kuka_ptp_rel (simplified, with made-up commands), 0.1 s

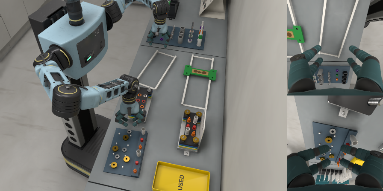R joints 109 37 -121 121 82 -79 53, 410 -165 90, 15 -25 -96, 86 51 1, 21, tips 19 -19 109, 19 19 109, -19 19 109, -19 -18 109. L joints 114 104 -105 139 -87 100 -128, 296 356 171, 0 0 -100, -96 -27 0, 67, tips 19 41 131, 19 -41 131, -19 -41 131, -19 41 131. Torso joints 723. Base. Camera 798 -768 1115, -31 58 -75, 88 47 1

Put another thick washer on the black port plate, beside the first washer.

R: PTP_REL {A1 0.03, A2 4.99, A3 -1.23, A4 0.86, A5 -3.09, A6 0.62, A7 -6.05}
R: GRIP(21.9)
L: PTP_REL {A1 0.03, A2 -0.06, A3 0.03, A4 -0.01, A5 0.06, A6 0.04, A7 0.05}
L: GRIP(67.6)
